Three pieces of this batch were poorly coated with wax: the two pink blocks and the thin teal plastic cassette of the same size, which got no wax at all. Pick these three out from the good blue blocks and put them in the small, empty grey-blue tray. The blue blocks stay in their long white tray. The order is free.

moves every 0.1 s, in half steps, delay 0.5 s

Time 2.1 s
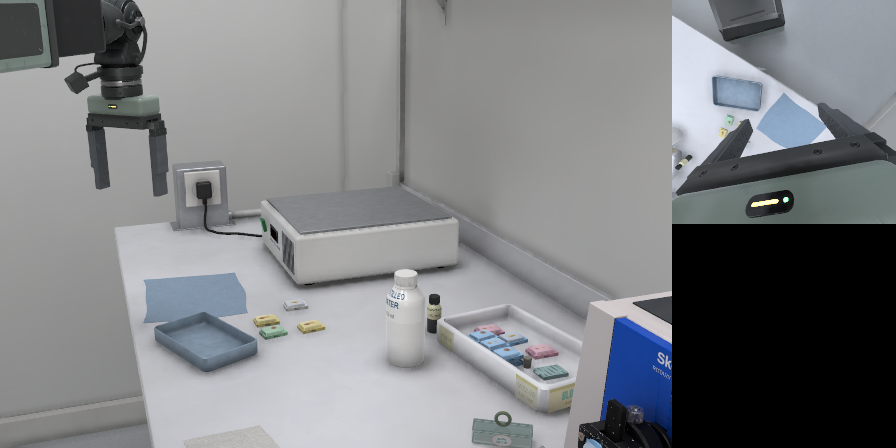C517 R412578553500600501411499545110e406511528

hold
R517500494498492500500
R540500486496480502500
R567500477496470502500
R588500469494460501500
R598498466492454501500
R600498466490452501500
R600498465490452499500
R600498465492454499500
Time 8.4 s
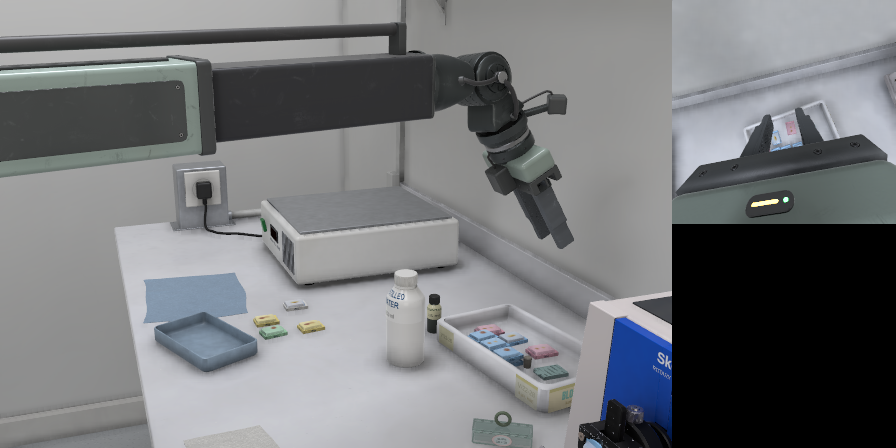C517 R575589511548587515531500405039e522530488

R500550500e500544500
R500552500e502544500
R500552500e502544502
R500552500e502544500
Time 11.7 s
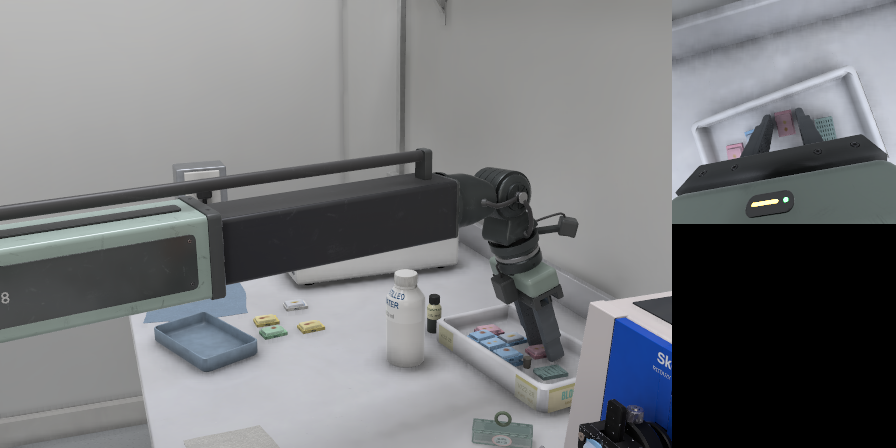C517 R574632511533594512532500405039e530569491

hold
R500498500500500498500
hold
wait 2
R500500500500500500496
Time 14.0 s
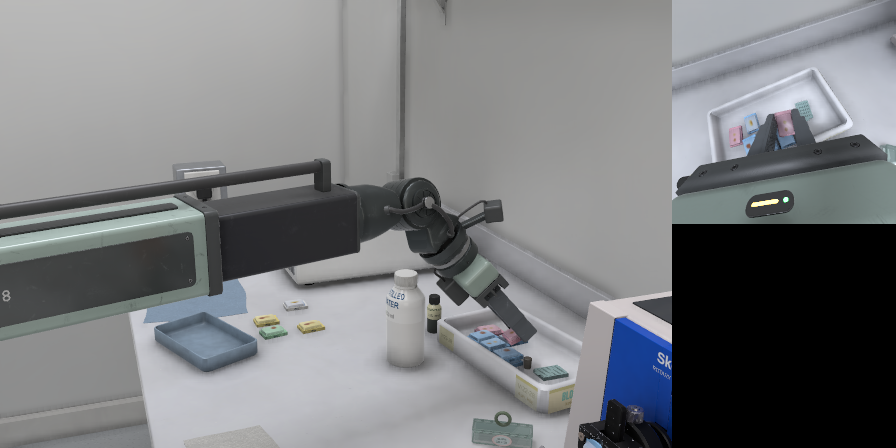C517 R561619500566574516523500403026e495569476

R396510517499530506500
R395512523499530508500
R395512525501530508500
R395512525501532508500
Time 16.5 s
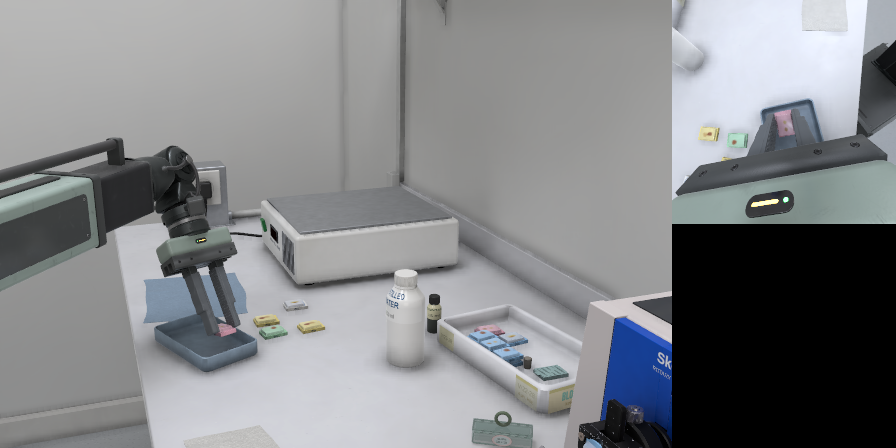C517 R453626519534585460425500434026e420569523

R500522500520500518500
R500516500519500514500
R500510500513500511510
R498506500507500507508
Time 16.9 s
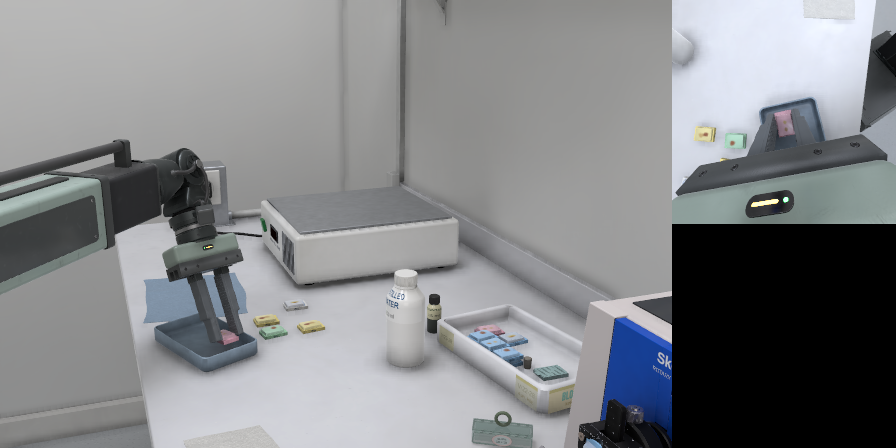C517 R454630519527591468425499434026e424569519

R500502500
hold
hold
hold
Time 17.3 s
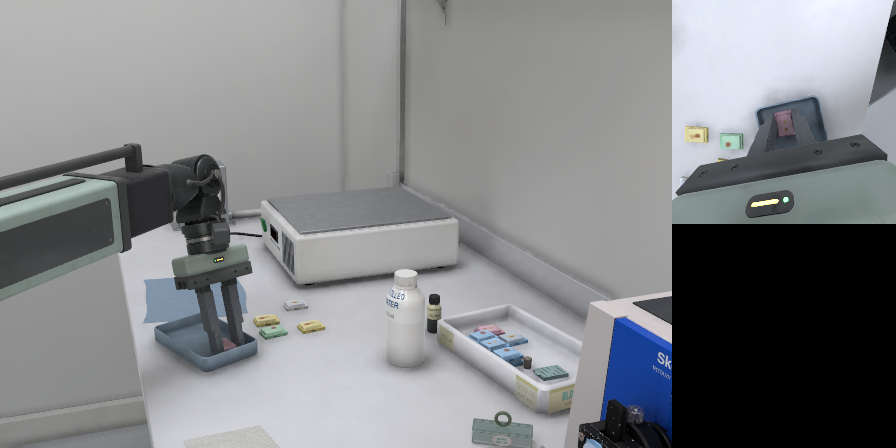C517 R454634519516597481425500434026e431569510

hold
hold
R500494500493500493500
R500486500483500486500
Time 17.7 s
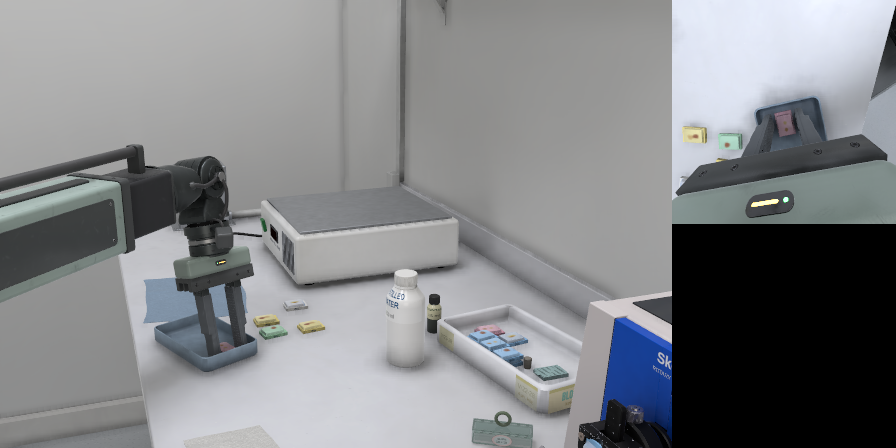C517 R454634519514598483425500434035e432569508

R500478502478500480500
R502470502474500477500
R512464501473498475500
R530460501474494477496
R564462503478488480500
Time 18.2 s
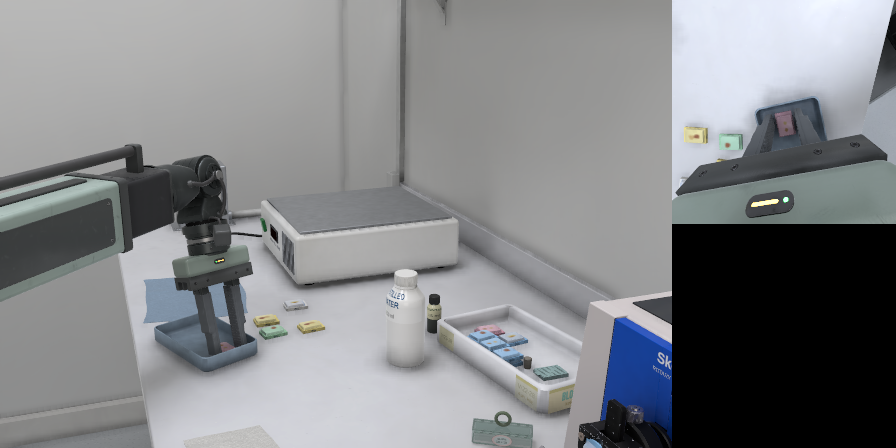C517 R454634519517596479425500434034e431569509

R594466504484482482500
R608472508488478485500
R609474512489478487500
R609474520489476487500
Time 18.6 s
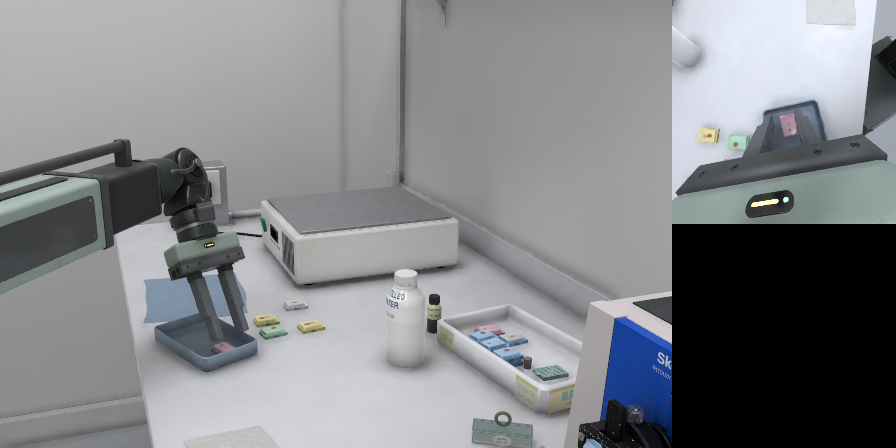C517 R456627519533586462425500433034e424569520

R606474527491474487500
R603474537492474485500
R602474545494472485500
R599476551495470487500
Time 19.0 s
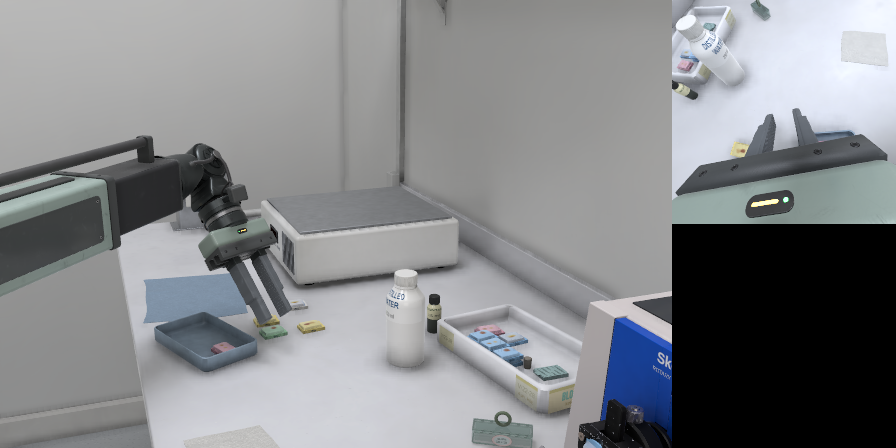C517 R476620520548577458435500424030e431569525

R599478551497470490500
R601484549499468492500
R604490541500466496500
R605496533500466498500
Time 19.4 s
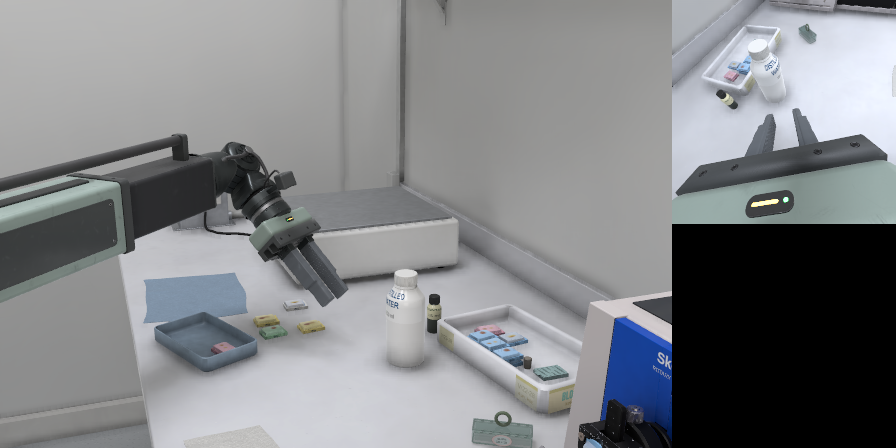C517 R498615527563569463450499414030e443569529

R606502525502466502500
R605510519503464506500
R603516511503464508500
R595524500503464512500
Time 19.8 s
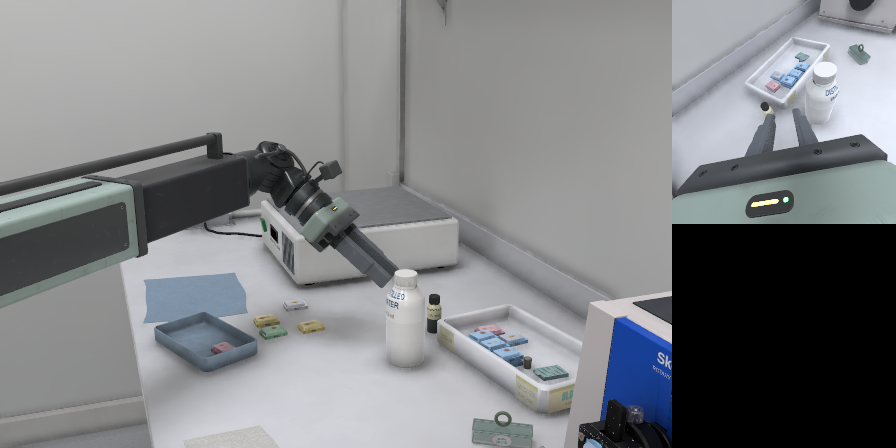C517 R520612537574563476470499405030e455569532

R585528491500466518500
R569530475500468520500
R554532464498470520500
R535526457498474518500
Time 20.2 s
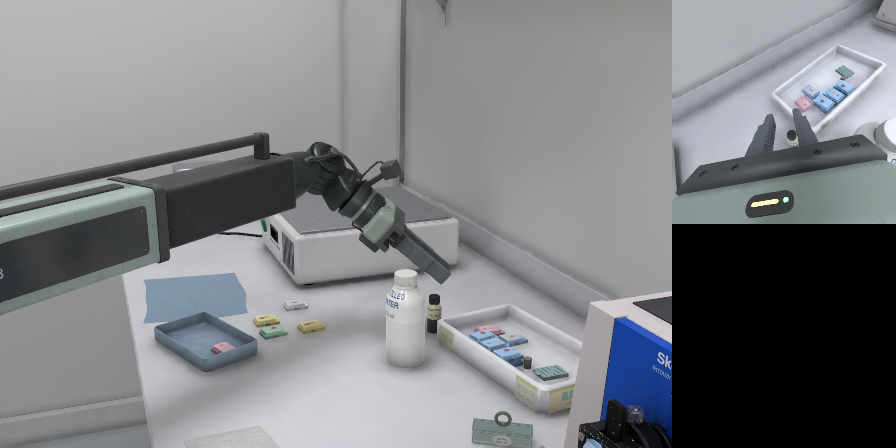C517 R543613542575566495494499400030e474569527

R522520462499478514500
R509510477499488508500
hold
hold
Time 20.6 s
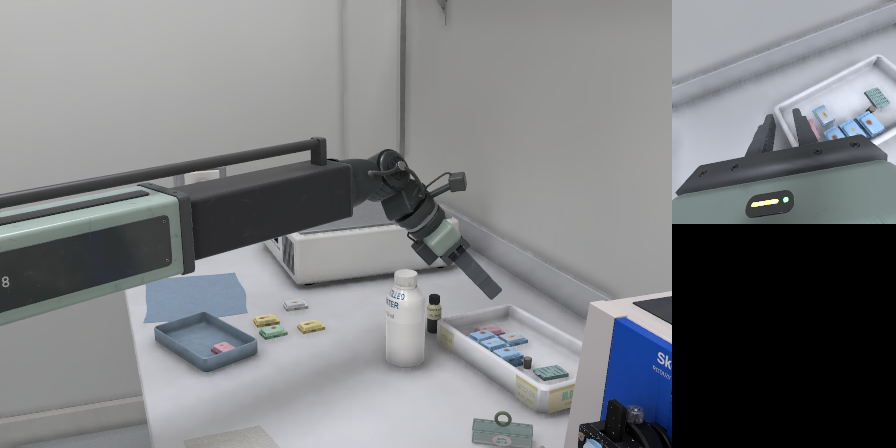C517 R560619538565575512518499402030e495569515

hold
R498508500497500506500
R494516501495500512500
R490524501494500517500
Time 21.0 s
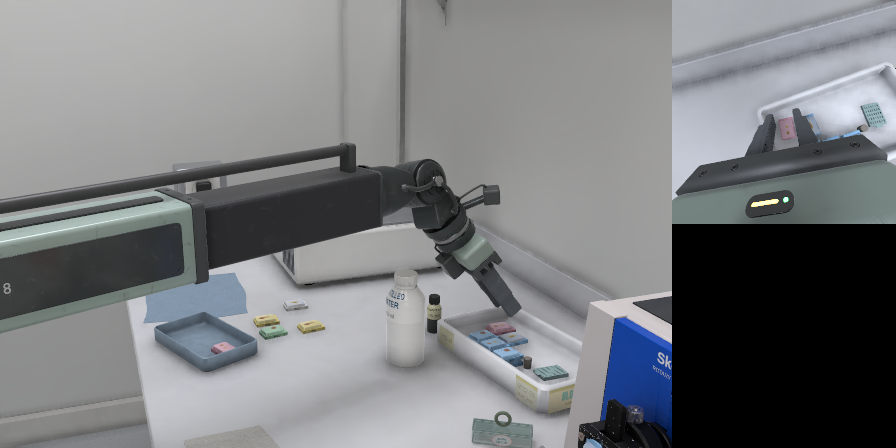C517 R564623532557580519531500405030e506569504

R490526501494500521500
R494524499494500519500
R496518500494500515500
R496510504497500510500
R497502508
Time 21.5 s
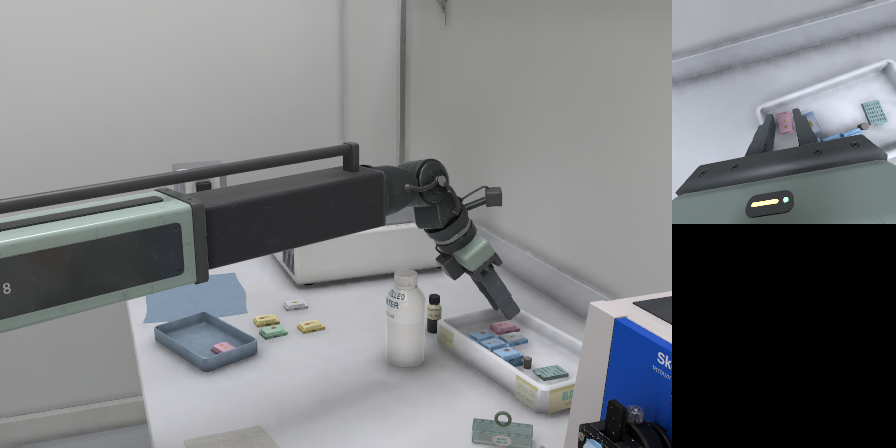C517 R563624532554582517531500405030e507569505

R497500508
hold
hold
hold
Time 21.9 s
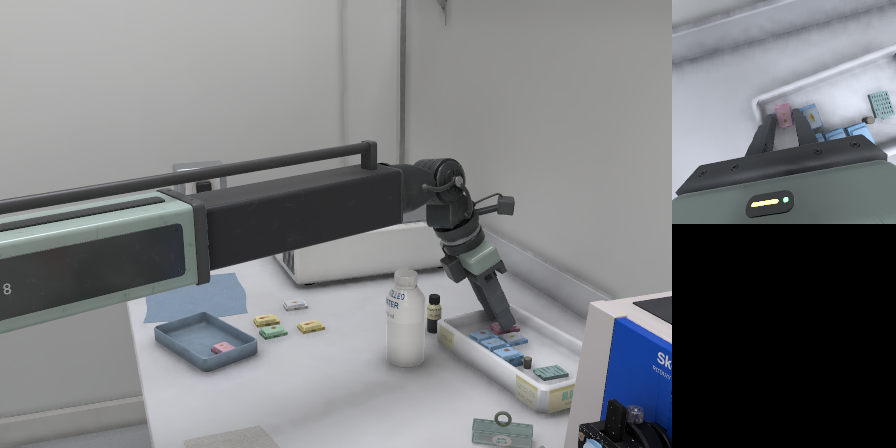C517 R562629532542590514531500405030e514569508

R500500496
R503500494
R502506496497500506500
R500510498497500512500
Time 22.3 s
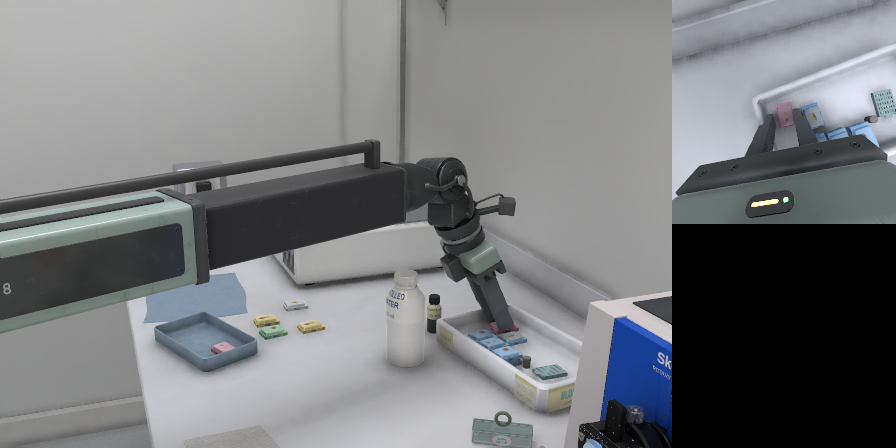C517 R561630533541590513531500405030e514569509

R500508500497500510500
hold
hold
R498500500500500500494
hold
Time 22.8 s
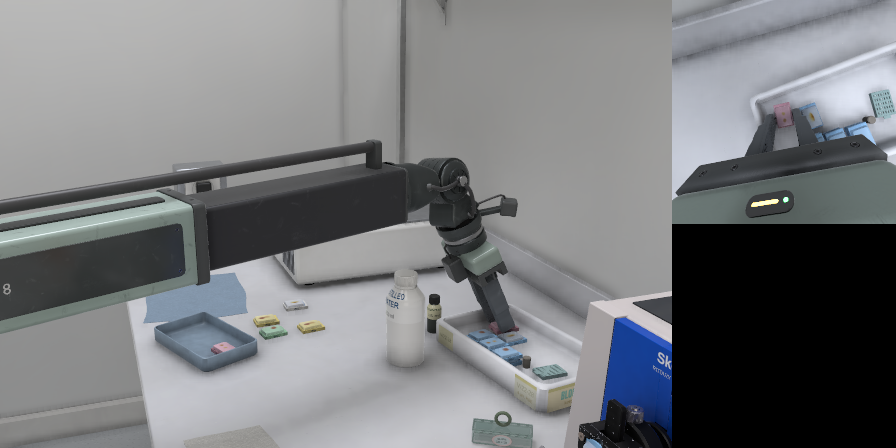C517 R562630532539591512531500405030e515569509

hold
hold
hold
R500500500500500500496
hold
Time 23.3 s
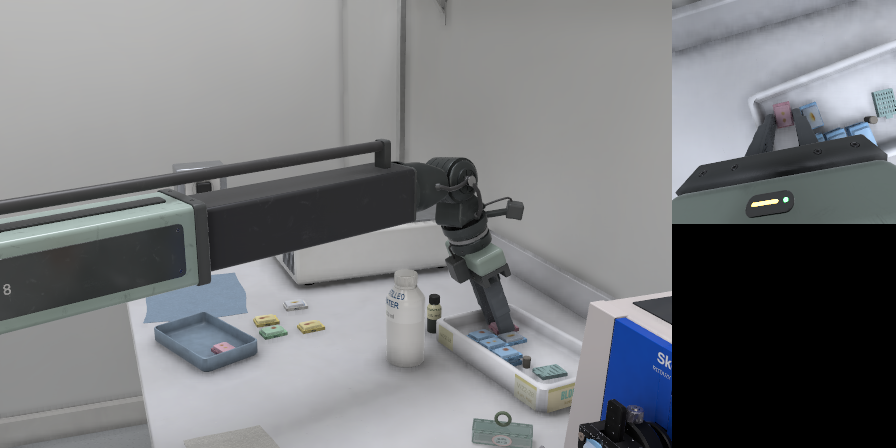C517 R562631532535593511531500405030e518569510

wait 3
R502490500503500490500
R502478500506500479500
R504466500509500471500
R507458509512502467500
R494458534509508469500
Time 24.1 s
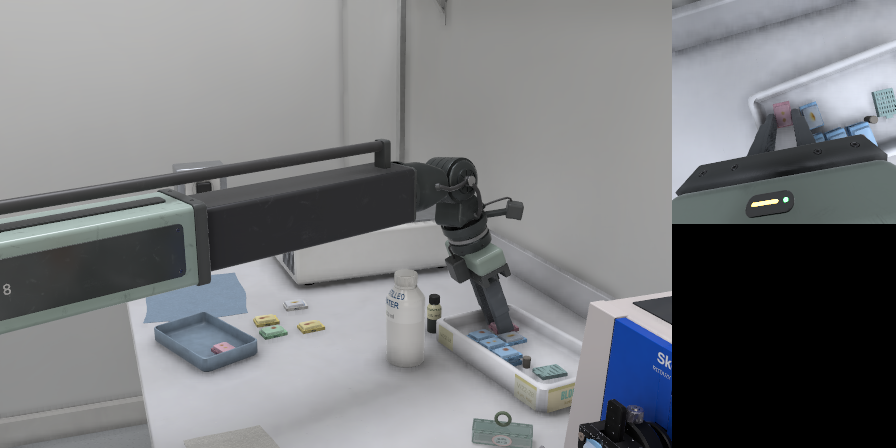C517 R561631532535593511531500405027e518569510

R475460560507516473500
R454470575504522480500
R438480576503526486500
R423486566501528492500
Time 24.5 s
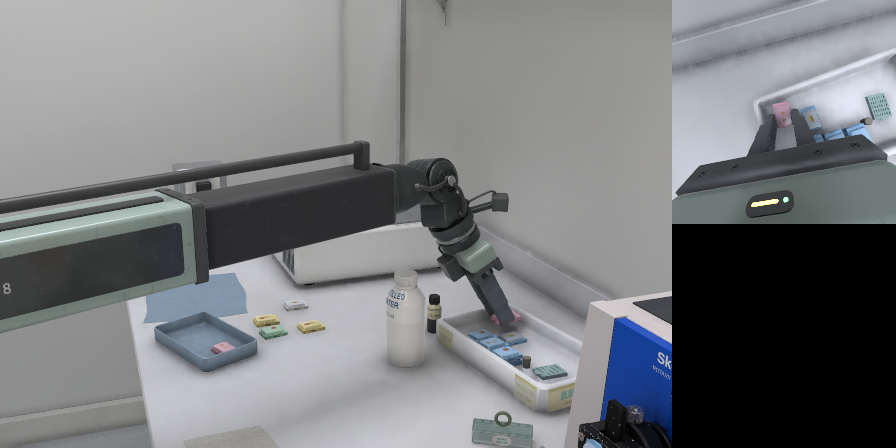C517 R562626532550585516530500405027e511569507

R410492551500530496500
R400498528500528500500
R394502509500526502500
R390506490500526504500
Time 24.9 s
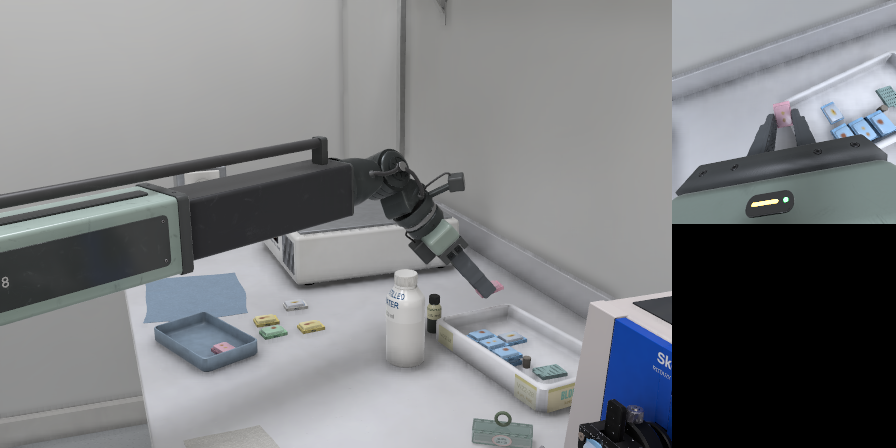C517 R555619546566575512518500402027e496569518

R391508480499526506500
R390512474501524508500
R390512474501524508500
R390512476501526508500
